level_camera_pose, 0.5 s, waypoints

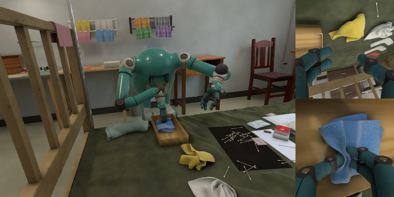R 80 552 1096, 6 95 -32, 17 -33 -93, 0, tips 0 -8 143, 12 10 145, -12 9 145. L 311 364 861, -44 79 -43, 32 -31 -90, 45, tips 0 31 146, 12 -30 147, -12 -30 146. Base. Camera 597, -2 32 95, 100 6 0
R520638524506595468517467407000t500500500i500500500m500500500 L578591465456579457532469410045t500500500i500500500m500500500 B500500500

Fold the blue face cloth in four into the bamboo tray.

R519639527505596473517473405000t500522487i500481490m500482492
